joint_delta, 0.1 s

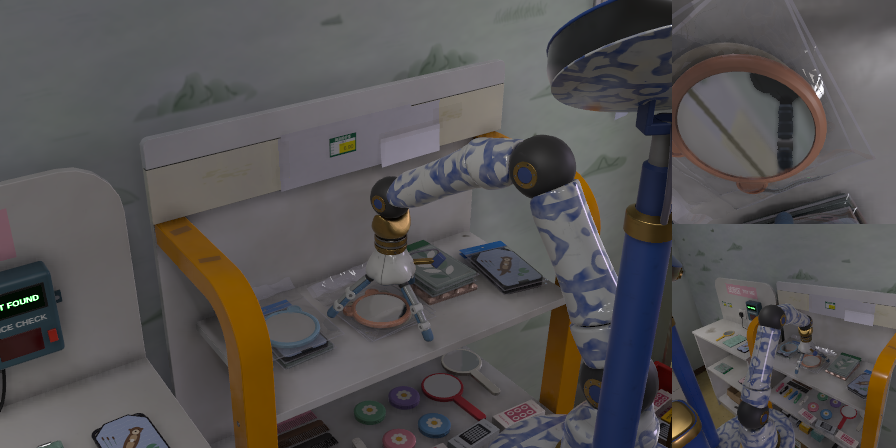R joints -7 25 7 98 -4 57 -108, 519 92 21, 1 -1 -100, -55 84 -1, 142, tips 0 -109 127, 95 55 129, -96 55 129. Torso joints 537. Base. Camera -607 900 950, 75 -46 -47, -53 -85 -2

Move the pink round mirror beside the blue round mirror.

R507494505509498497477500t500505504i495497503m505497504 B500500500
